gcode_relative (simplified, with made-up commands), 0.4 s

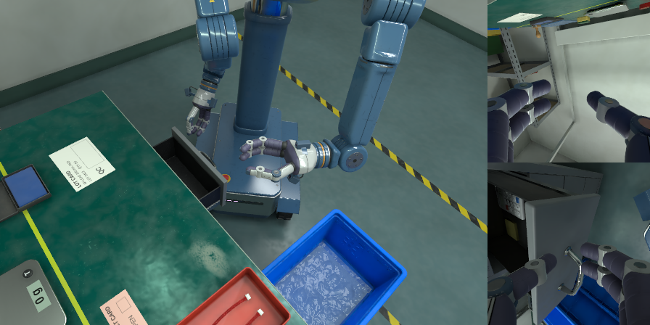R 275 -214 606, 59 -24 -77, -67 39 -63, 26, tips 0 -22 145, 12 21 147, -12 21 147. L 620 -27 901, 27 -96 3, 94 27 20, 40, tips 0 29 146, 12 -28 147, -12 -28 147. Camera 1067 -60 1461, -62 3 -78, -7 99 9

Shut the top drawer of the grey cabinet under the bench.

T1 G91 G1 X11.9 Y-11.4 Z-11.8 A1.5 B-5.8 C-7.2 S26.2
T2 G91 G1 X0.0 Y0.0 Z0.0 A0.0 B0.0 C0.0 S40.3
